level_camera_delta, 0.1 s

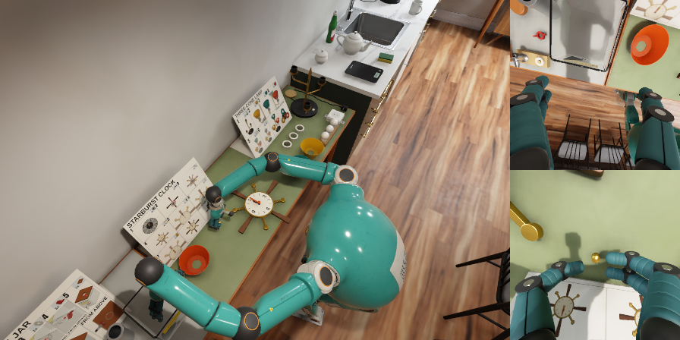R -172 1271 657, 0 100 0, -32 0 -95, 27, tips 0 -23 129, 12 22 131, -12 21 131. L -279 1007 253, 0 100 0, 39 0 92, 126, tips 0 75 145, 12 -74 147, -12 -74 147. Base. Camera 1298, 0 80 60, 100 0 0

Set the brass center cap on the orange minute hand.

R498504500500502501501t500500500i500500500m500500500 L501500500500500500500 B500500500
